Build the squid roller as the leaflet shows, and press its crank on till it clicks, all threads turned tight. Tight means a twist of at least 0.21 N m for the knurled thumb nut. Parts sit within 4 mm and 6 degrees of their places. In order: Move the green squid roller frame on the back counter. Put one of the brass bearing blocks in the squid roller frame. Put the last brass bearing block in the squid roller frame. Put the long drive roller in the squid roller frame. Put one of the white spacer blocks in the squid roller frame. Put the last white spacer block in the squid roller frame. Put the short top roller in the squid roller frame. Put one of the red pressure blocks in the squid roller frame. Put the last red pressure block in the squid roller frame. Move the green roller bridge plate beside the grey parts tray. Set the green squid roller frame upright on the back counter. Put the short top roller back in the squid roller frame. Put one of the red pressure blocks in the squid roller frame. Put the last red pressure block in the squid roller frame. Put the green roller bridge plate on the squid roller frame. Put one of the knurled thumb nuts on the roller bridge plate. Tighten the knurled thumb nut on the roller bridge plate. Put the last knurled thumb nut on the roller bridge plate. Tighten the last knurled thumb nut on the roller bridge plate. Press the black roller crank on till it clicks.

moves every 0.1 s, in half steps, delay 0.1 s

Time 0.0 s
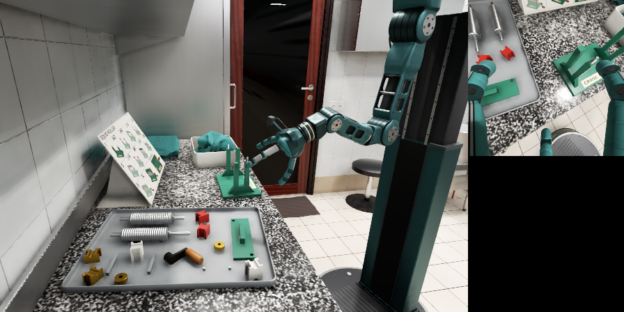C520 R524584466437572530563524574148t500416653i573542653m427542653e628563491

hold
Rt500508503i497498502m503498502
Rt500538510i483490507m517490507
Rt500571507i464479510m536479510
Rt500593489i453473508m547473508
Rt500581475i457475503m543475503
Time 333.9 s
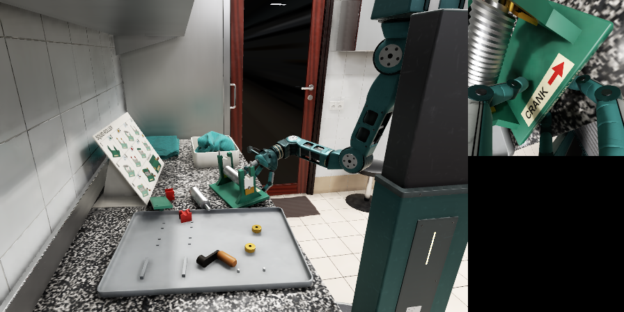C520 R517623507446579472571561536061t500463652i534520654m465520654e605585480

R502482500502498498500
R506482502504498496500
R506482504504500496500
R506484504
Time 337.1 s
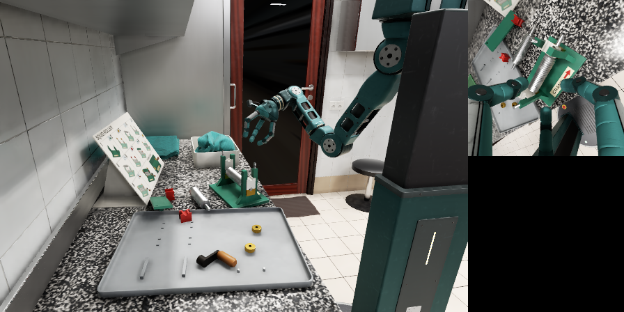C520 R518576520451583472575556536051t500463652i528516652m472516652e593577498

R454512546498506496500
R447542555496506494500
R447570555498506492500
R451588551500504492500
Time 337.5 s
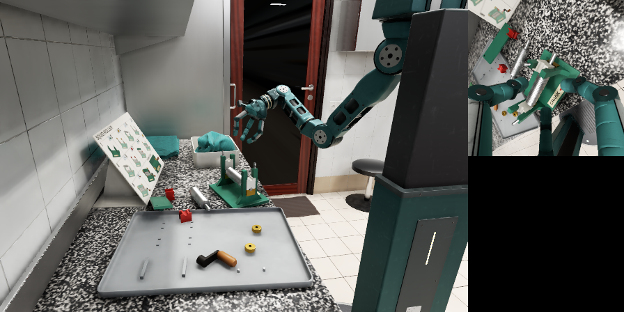C520 R508580530454584471578553532051t500463652i528516652m472516652e586571505

R458598542501504490500
R468602534503504488500
R475594517503502488500
R480582505505502490500
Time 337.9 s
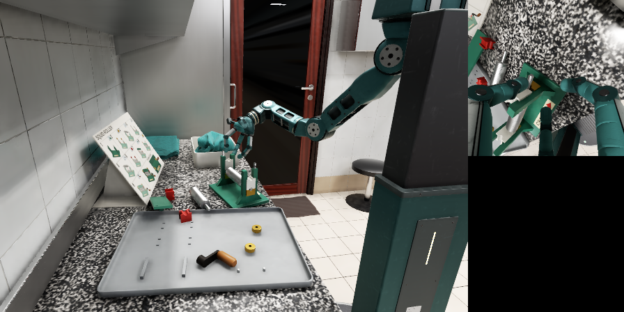C520 R500601538461588472583546530051t500463652i528516652m472516652e581565509

R482564493506502492500
R485546487504500494500
R491524490
hold
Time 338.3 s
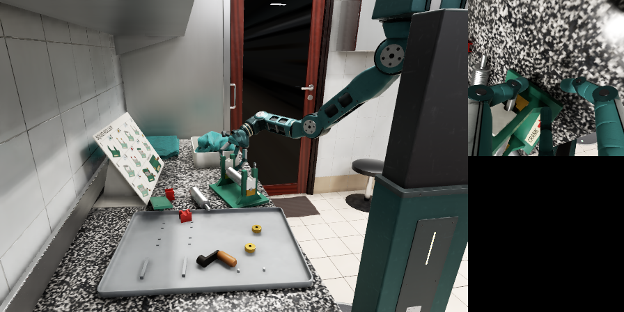C520 R496614537466591474586541531051t500463652i528516652m472516652e576562509

hold
hold
R501498490
R501496482502498500500
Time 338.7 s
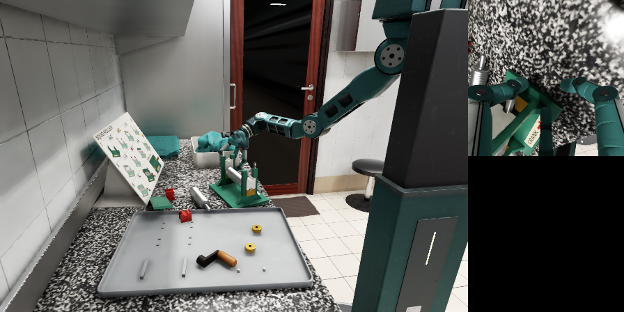C520 R496614537466591475586541531051t500463652i528516652m472516652e576562509

R503496484
R503498490
R504500492
R504502494
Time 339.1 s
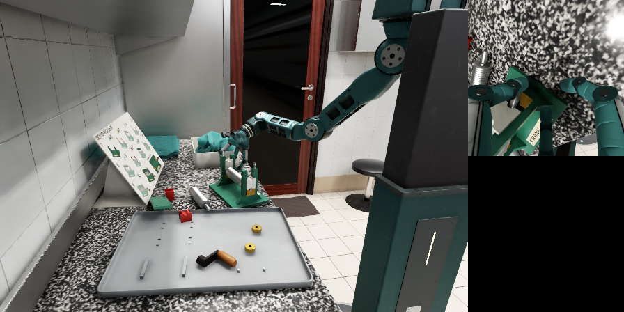C520 R497613534466591476586540532051t500463652i528516652m472516652e577565507

R504502492t500500501
R506502492t500501501
R504502492t500502501
R502502496
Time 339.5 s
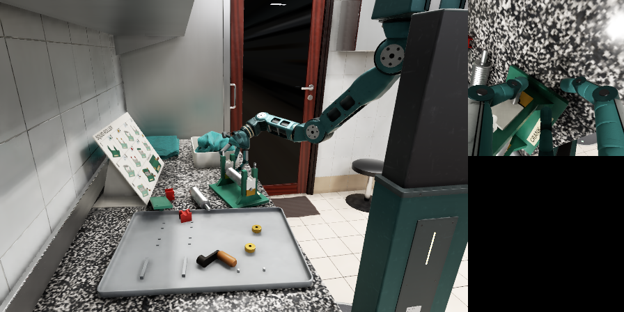C520 R497614533466591475586541531051t500463653i528516652m472516652e578566506

R496502504t500502500
R495502512t500501499
R491496518
R491494520t500499499
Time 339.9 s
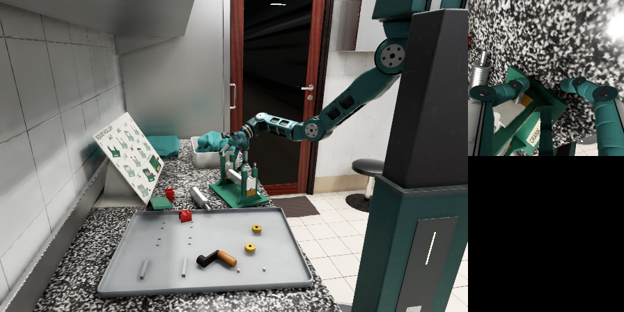C520 R496614534466591475586541532050t500465653i528516652m472516652e577565507

R495496514
hold
R500498500
hold
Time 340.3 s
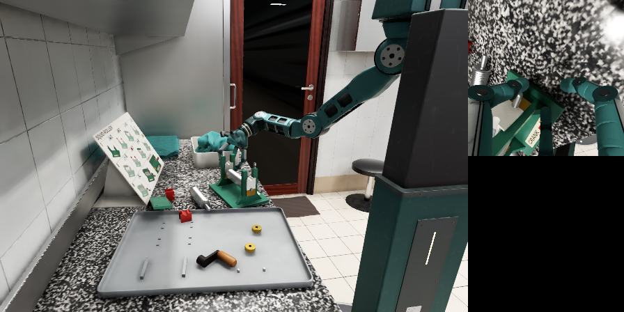C520 R495613537466591475586541532050t500464652i528516652m472516652e576562509

R500496500
R496482504
R493464510502500500500
R487446515508502504500
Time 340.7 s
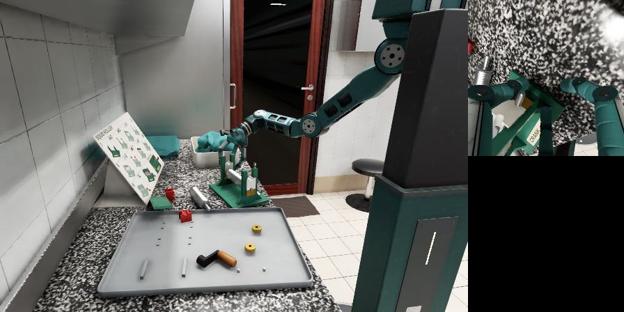C520 R495611537466591475586540532050t500464652i528516652m472516652e575561509

R485434515512506505500
R483422513516508507500
R483414511521512511500
R484412507525516517500
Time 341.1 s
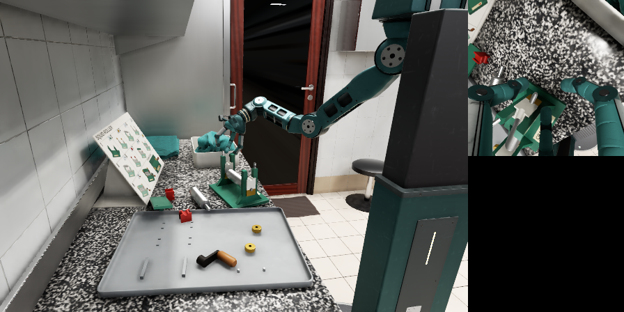C520 R491595541461591487585541532050t500464652i528516652m472516652e575562509

R486414501527518523500
R492426492530520528500
R499442486530520532500
R509460484530520534500
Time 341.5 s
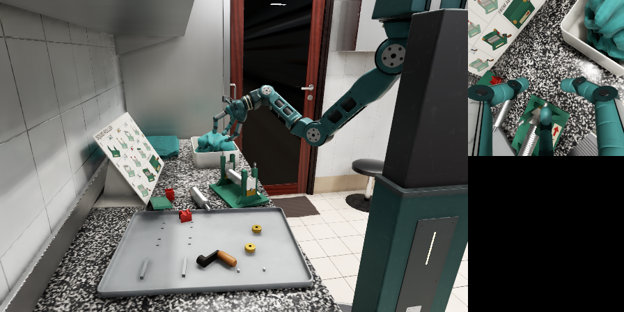C520 R488578541445583512582550530050t500464652i528516652m472516652e578568502

R517474485528518531500
R521484487521514525500
R521488489517512521500
R520492491515510517500
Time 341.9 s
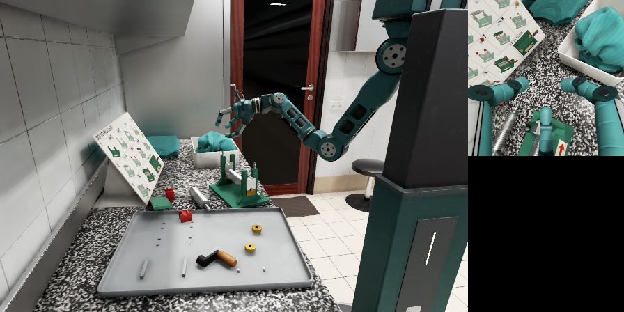C520 R492572539432566533574561530050t500464652i528516652m472516652e587577490

R518494493513508513500
R512496495
R504498498502502502500
hold
